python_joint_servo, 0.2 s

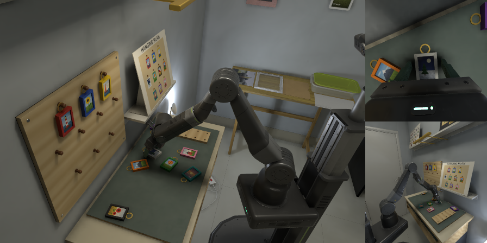R joints 17 47 86 -15 29 34, 599 -264 30, 26 -21 -94, -64 -77 0, 77. Torso joints 419. Base. Camera 574 741 953, -10 -80 -59, -100 8 6
arm.servo_j([0.303, 0.819, 1.499, -0.261, 0.514, 0.596])
arm.gripper.move(0.077)
torso.move(0.419)
base.move(0.000, 0.000, 0.000)

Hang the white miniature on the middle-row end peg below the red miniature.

arm.servo_j([0.302, 0.820, 1.499, -0.270, 0.515, 0.604])
arm.gripper.move(0.037)
